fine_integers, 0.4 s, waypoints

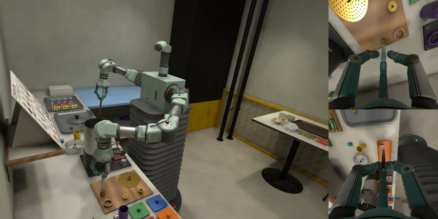R 317 -325 1069, 10 0 -99, -78 62 -8, 8, tips 0 -11 146, 10 6 146, -11 6 146. L 565 275 906, 1 0 -100, -1 100 0, 22, tips 0 19 147, 17 -10 147, -17 -9 146. Base. Camera 909 1035 1573, -63 -69 -35, -77 63 12
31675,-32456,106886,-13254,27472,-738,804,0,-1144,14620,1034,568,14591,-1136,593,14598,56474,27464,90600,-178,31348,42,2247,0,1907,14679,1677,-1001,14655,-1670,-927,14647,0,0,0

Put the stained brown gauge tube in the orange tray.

31457,-32971,94781,-13266,27335,-953,0,0,-924,14489,630,468,14389,-598,401,14334,56510,27516,90561,-179,31350,28,2251,0,1903,14684,1716,-1007,14657,-1664,-910,14651,-4,-9,-1
